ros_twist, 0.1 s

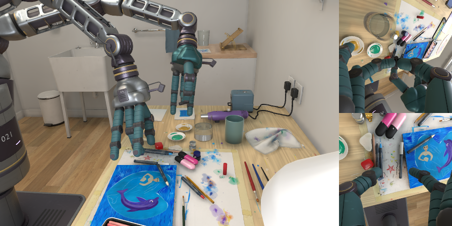R 767 -72 65, 24 -23 -94, -12 -97 21, 79, tips 0 -55 232, 37 161 210, 0 52 235, -37 164 207. L 900 93 160, 0 -61 -79, 21 -77 60, 3, tips 0 19 208, 37 -124 232, 0 -13 212, -37 -124 232. Camera 971 -868 514, -13 91 -38, 99 12 -4

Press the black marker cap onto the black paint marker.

right_twist: {linear: {x: 0.004, y: -0.022, z: 0.006}, angular: {x: 0.00, y: 0.00, z: -0.06}}
right_gripper: {position: 0.079}
right_thumb: {thumb_x: 0.000, thumb_y: 0.000, thumb_z: 0.000}
right_index: {index_x: 0.000, index_y: 0.000, index_z: 0.000}
right_middle: {middle_x: 0.000, middle_y: 0.000, middle_z: 0.000}
right_ring: {ring_x: 0.000, ring_y: 0.000, ring_z: 0.000}
left_twist: {linear: {x: 0.000, y: 0.000, z: 0.000}, angular: {x: 0.00, y: 0.00, z: 0.00}}
left_gripper: {position: 0.000}
left_thumb: {thumb_x: 0.000, thumb_y: 0.000, thumb_z: 0.000}
left_index: {index_x: 0.000, index_y: 0.000, index_z: 0.000}
left_middle: {middle_x: 0.000, middle_y: 0.000, middle_z: 0.000}
left_ring: {ring_x: 0.000, ring_y: 0.000, ring_z: 0.000}
